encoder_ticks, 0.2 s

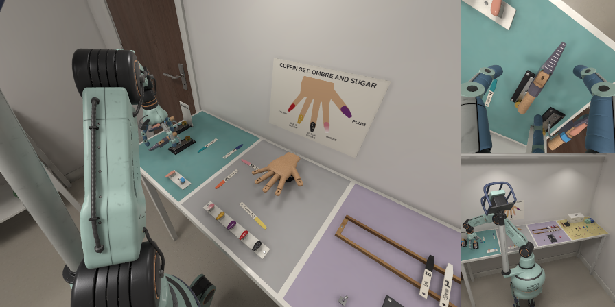R joints -58 34 77 -14 67 -28, 310 467 934, 3 -8 -100, -3 100 -8, 126, tips 0 -71 147, 62 35 147, -61 35 147. Torso joints 202. Base. Camera 22 -243 1449, 51 55 -66, 69 -72 -6
1392,2437,2927,1889,2806,1729,126,0,-71,147,62,35,147,-61,35,147,202,0,0,2048

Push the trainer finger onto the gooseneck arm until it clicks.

1415,2439,2914,1908,2794,1701,110,0,-66,146,53,30,147,-51,29,147,202,0,0,2048
